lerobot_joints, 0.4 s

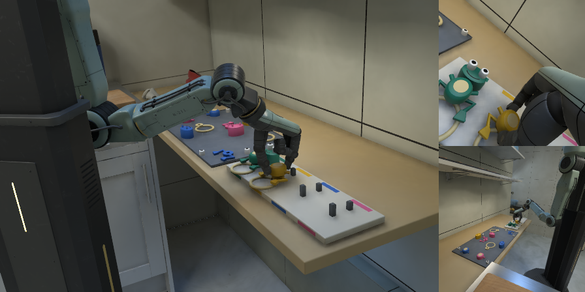R joints 87 0 112 22 -81 -36, 191 -448 56, -1 -1 -100, 66 -75 0, 22, tips 20 28 148, 20 83 150, 8 54 76, -13 52 68. Torso joints 726. Base. Camera -778 -619 493, 89 29 -36, 28 -96 -8
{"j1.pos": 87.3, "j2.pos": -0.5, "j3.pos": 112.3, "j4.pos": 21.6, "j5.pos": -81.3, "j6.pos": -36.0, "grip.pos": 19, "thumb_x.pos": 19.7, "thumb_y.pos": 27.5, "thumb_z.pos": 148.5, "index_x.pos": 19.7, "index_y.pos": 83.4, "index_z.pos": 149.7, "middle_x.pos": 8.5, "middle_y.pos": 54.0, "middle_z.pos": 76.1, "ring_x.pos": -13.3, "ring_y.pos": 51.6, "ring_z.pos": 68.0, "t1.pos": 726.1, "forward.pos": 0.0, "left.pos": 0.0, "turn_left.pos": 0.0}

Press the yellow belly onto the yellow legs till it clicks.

{"j1.pos": 87.2, "j2.pos": -0.6, "j3.pos": 110.4, "j4.pos": 21.6, "j5.pos": -79.4, "j6.pos": -36.6, "grip.pos": 5, "thumb_x.pos": 25.2, "thumb_y.pos": 72.3, "thumb_z.pos": 130.5, "index_x.pos": 27.8, "index_y.pos": 40.4, "index_z.pos": 131.0, "middle_x.pos": 8.5, "middle_y.pos": 54.0, "middle_z.pos": 76.0, "ring_x.pos": -13.3, "ring_y.pos": 51.6, "ring_z.pos": 67.0, "t1.pos": 726.0, "forward.pos": 0.2, "left.pos": 0.0, "turn_left.pos": 0.0}
